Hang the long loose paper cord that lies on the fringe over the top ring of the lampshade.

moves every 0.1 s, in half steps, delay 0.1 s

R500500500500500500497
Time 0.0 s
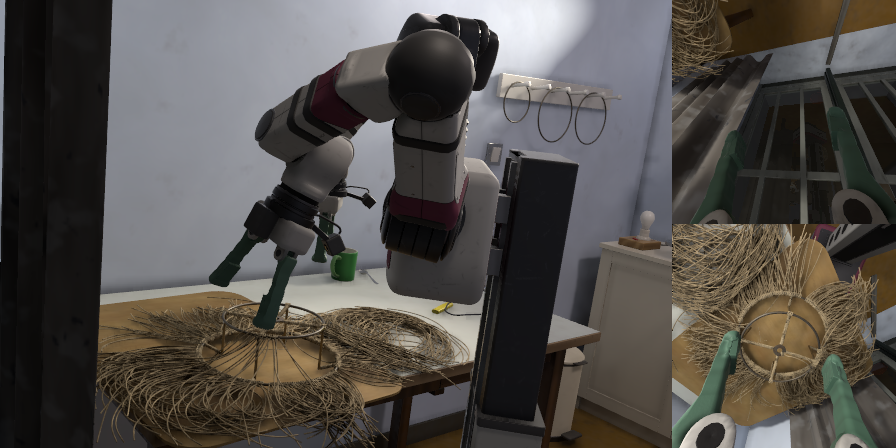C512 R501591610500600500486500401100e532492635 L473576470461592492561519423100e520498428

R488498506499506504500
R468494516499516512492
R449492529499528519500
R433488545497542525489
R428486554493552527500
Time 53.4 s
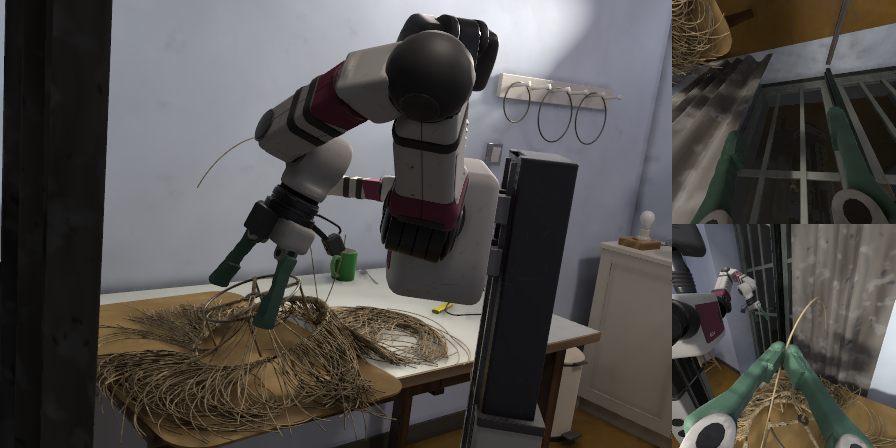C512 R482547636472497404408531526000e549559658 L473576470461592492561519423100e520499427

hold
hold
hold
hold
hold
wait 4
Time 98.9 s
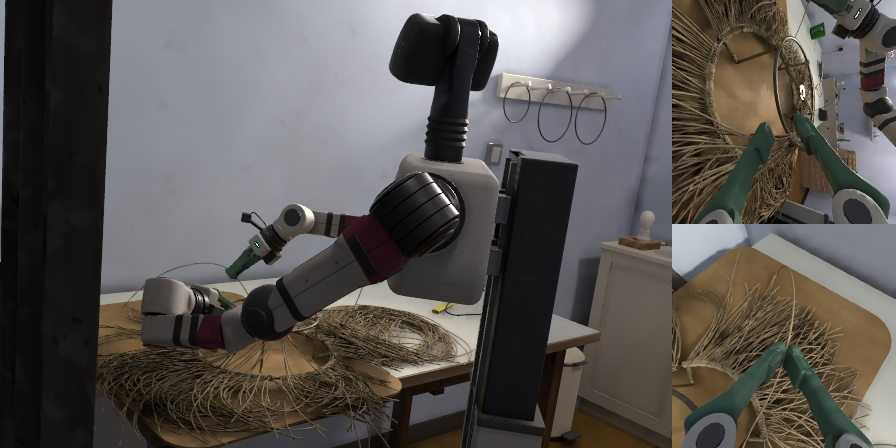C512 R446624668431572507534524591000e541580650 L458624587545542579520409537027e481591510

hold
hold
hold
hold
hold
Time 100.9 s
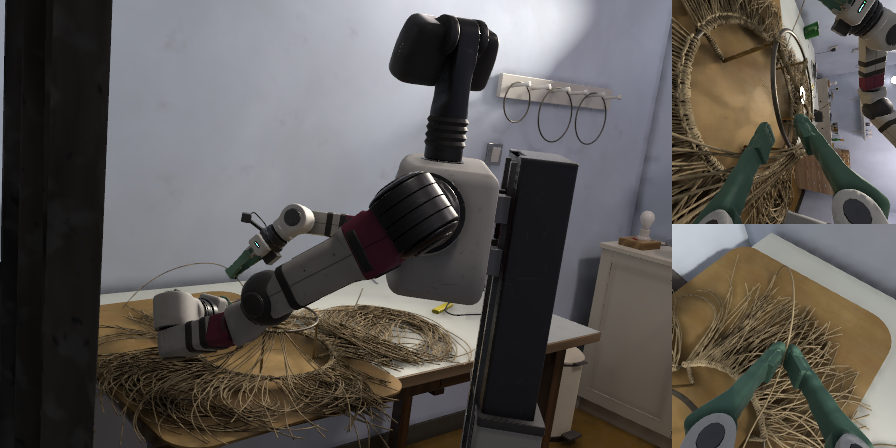C512 R446624668431572507534524591000e541580650 L463628594547536580517407532027e480587516

L502500501502500501500
hold
L500500500500500500474
L500500500
hold
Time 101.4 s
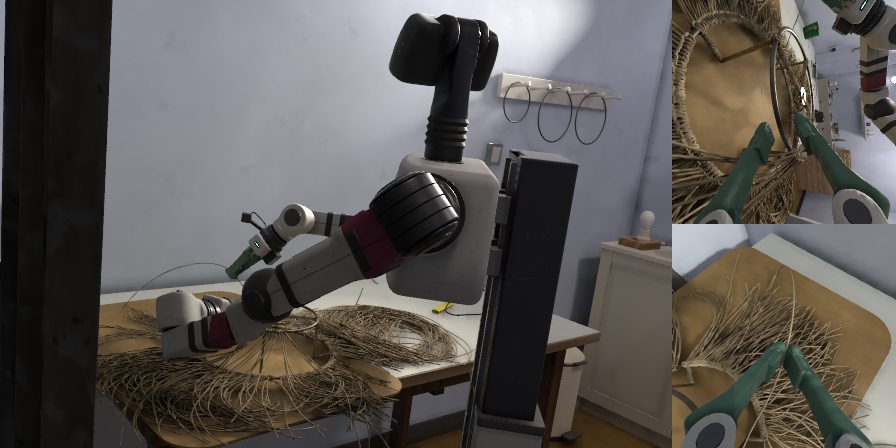C512 R446623668431572507534524591000e541580650 L464629595547536580517407532027e480586516

hold
hold
hold
hold
hold
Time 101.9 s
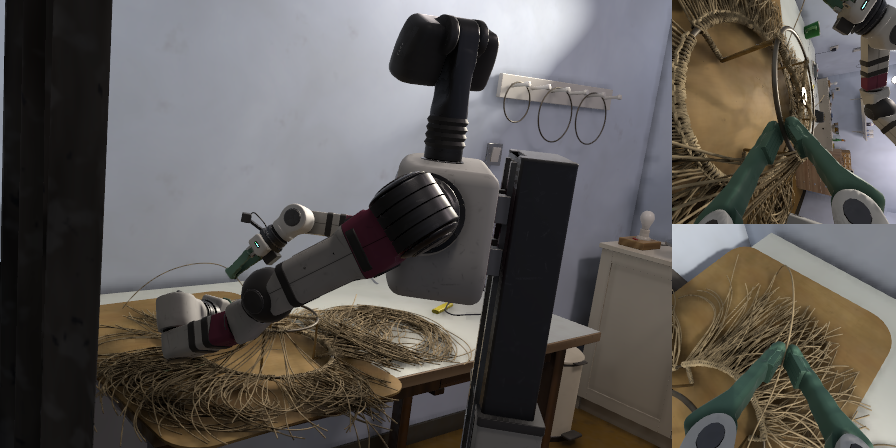C512 R446624668431572507534524591000e541580650 L464629595547536580517407532005e480586516

hold
hold
hold
hold
hold
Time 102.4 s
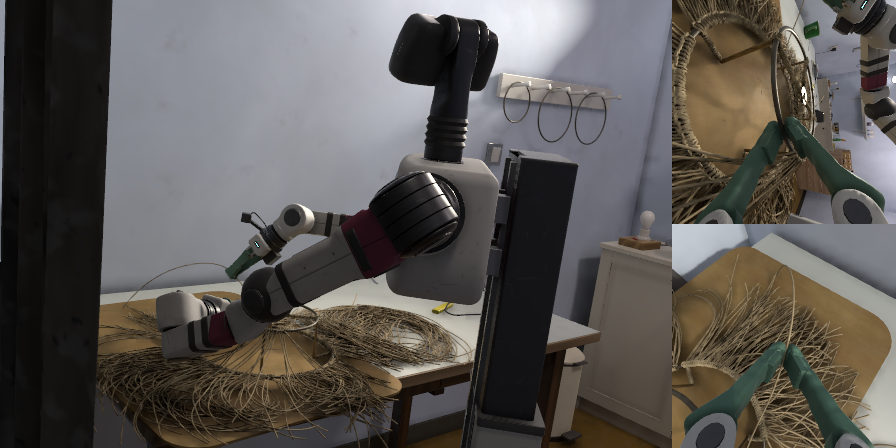C512 R446624668431572507534524591000e541580650 L464629595547536580518407532005e480586516

hold
hold
hold
hold
L500496500
hold
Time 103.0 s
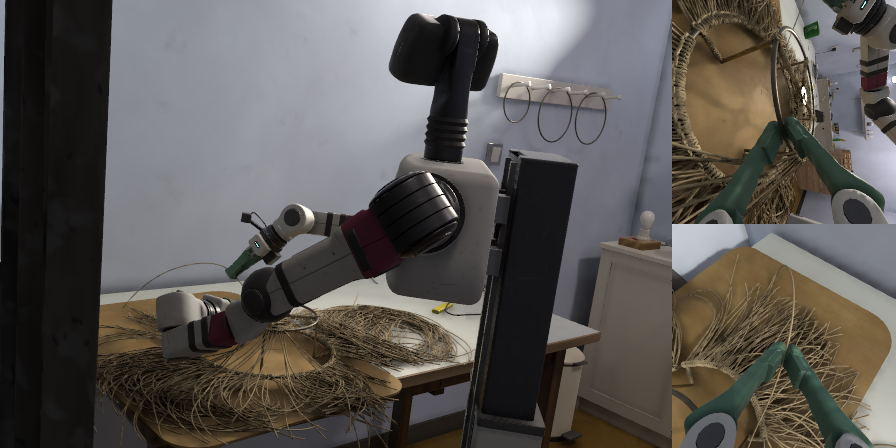C512 R446624668431572507534524591000e541580650 L464629595547536580518407532005e480586516

L500498497
hold
hold
R490494503
R481492509
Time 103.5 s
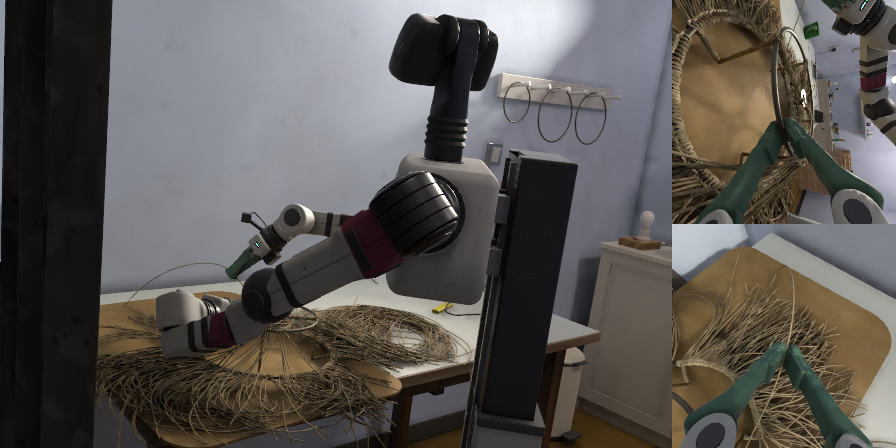C512 R446624668431572507534524591000e541580650 L464629595547536580517407532000e480586516

R479492512502500501500
R478490513
R477488515
R479488515502500501500
R479490515502500504500
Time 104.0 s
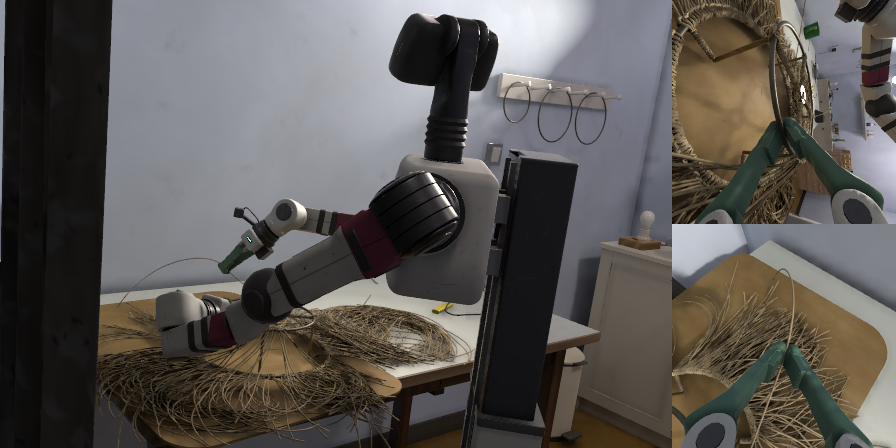C512 R440621671431572507534524591000e534580649 L464629595547536580517407532000e480586516

R478490513
R478490513502502501500
R482492511
R491496506
hold
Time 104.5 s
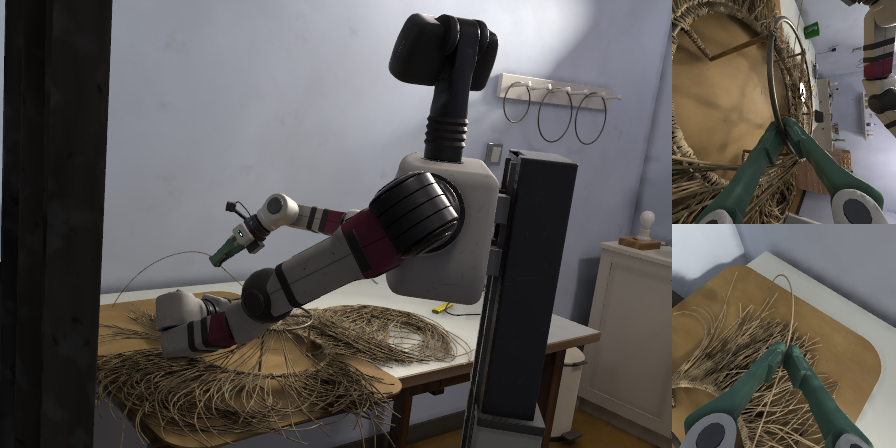C512 R434619675430571508534524591000e528579648 L463629595547536580517407532000e480586516

R500498500
hold
hold
hold
hold
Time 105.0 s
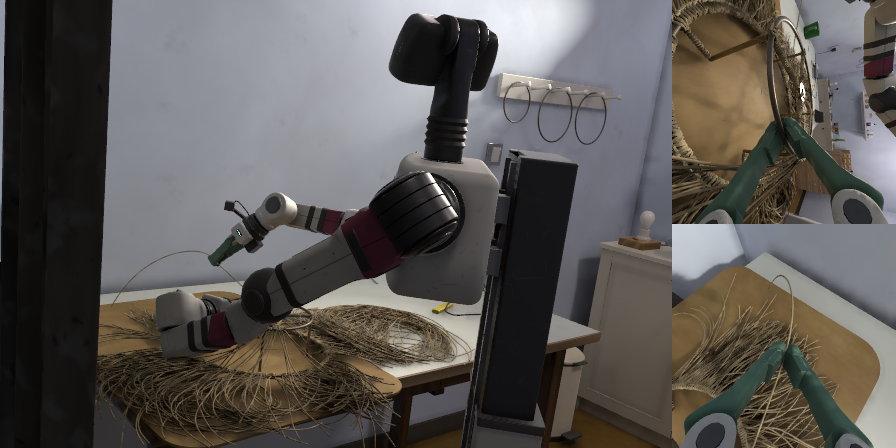C512 R433619676430571508534523591000e527579648 L464629595547536580517407532000e480586516

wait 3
R486494502502498501500
R472490504505498504500
R465490504505496504500
R462488504505496504500
R461488506506498505500
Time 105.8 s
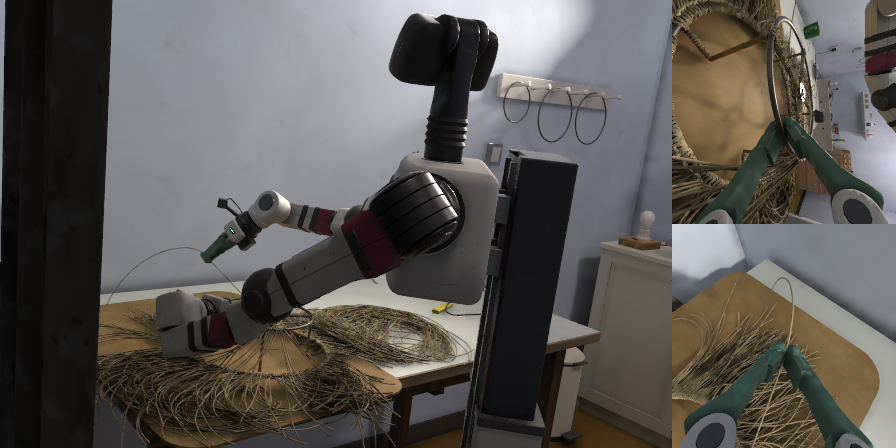C512 R427617677428569508531522592000e522579647 L464629595547536580517407532000e480586516

R462488507506498505500
R464486506504498505500
R479490502
R496496499502500501500
hold
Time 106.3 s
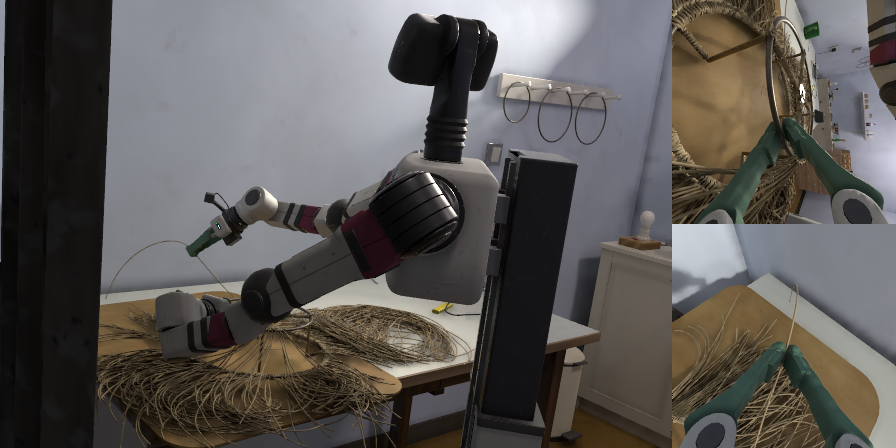C512 R419614678426567509529520594000e512576644 L463629595547536580517407532000e480586516

hold
R500498500
hold
hold
hold
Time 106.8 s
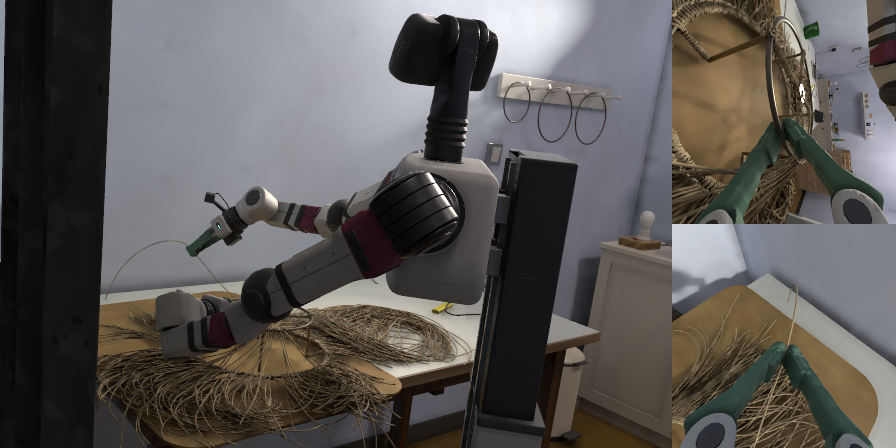C512 R419614678426566509529519594000e512576644 L464629595547536580517407532000e480586516

hold
hold
hold
hold
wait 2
R489486502502500504500
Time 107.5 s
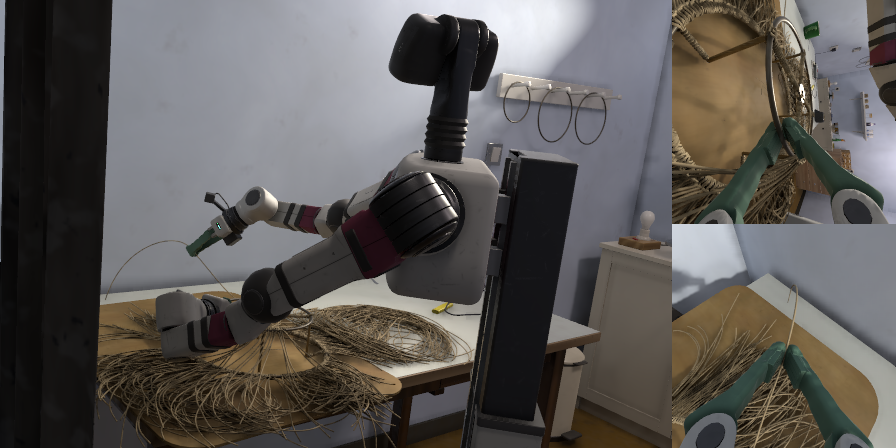C512 R419614678426566509529519594000e512576644 L464629595547536580517407532000e480586516

R476474502507500508500
R470468503510500510500 L501500498
R469466505509500511500
R471464506509500511500
R474460506509502511500
